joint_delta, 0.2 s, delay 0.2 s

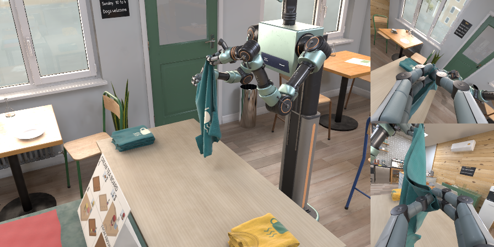R joints -6 24 117 101 -43 8, 515 -134 424, 60 80 7, 76 -59 26, 0, tips 0 -5 142, 12 7 144, -12 6 145. L joints 43 8 110 76 -96 90, 543 56 612, 26 -92 -30, -83 -37 41, 0, tips 0 5 146, 12 -6 148, -12 -4 147. Torso joints 858. Base. Camera 1297 1444 1035, -36 -83 -43, -91 42 -4

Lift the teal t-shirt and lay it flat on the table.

R574599510493437584500t500516491i500487494m500486493 L501550479555497330500t500474484i500523488m500519490 B500500500
